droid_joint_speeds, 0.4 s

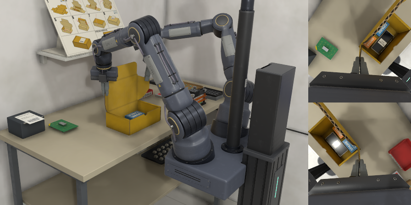R joints 16 35 38 82 -35 68 -28, 545 -159 1048, 13 17 -98, 83 -56 1, 2. L joints -21 32 -13 82 -5 60 -45, 544 126 1046, 13 -17 -98, -83 -56 -1, 2. Torso joints 530. Base. Camera -617 1252 1604, 58 -74 -35, -78 -62 2

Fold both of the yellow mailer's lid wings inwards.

[-0.43, -0.35, -0.43, 0.62, -0.22, -0.59, 1.86, 1.00, -0.72, -0.16, -0.51, 0.58, -0.25, -0.62, 1.82, 1.00, 0.000, 0.000, 0.000, 0.000]
